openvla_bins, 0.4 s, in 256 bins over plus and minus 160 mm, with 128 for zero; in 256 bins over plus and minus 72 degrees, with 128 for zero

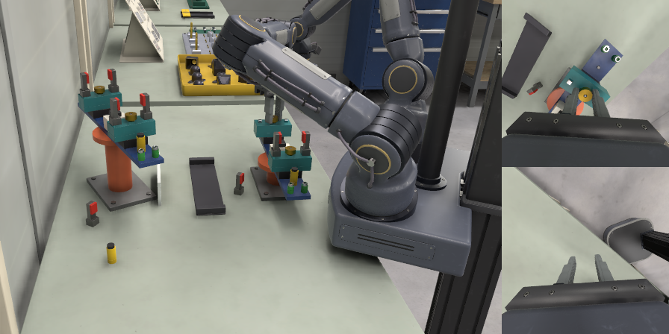R 137 -206 1667, -4 89 45, 81 30 -51, 36. L 61 -134 1453, -5 89 45, 74 -27 62, 25. Base. Camera 1536, 4 -89 -45

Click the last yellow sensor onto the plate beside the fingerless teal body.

128 128 128 128 128 128 83 128 128 128 128 132 129 0 128 128 128
